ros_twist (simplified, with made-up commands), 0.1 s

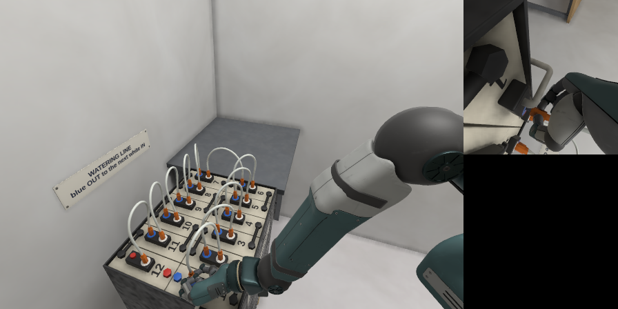R 277 647 904, 75 50 -44, -56 82 -3, 2, tips 16 33 108, 19 56 110, 6 45 63. Base. Camera -50 584 1479, 83 -13 -54, -16 -99 -1

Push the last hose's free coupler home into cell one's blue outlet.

twist: {linear: {x: 0.002, y: -0.004, z: -0.021}, angular: {x: 0.00, y: 0.00, z: 0.00}}
gripper: {position: 0.000}
thumb: {thumb_x: 0.000, thumb_y: 0.000, thumb_z: 0.000}
index: {index_x: 0.000, index_y: 0.000, index_z: 0.000}
middle: {middle_x: 0.000, middle_y: 0.000, middle_z: 0.000}
cmd_vel: {linear: {x: 0.000, y: 0.000}, angular: {z: 0.00}}
